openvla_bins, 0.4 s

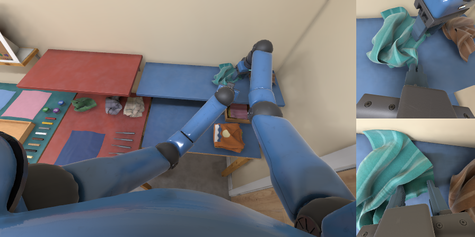R 341 -236 853, -7 25 97, 98 -18 11, 46. L 270 -152 790, 40 -30 87, 87 41 -26, 2. Base. Camera 1755, 0 -52 -86

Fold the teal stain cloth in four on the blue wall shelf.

128 128 129 129 129 128 87 128 128 128 128 128 128 0 128 128 128
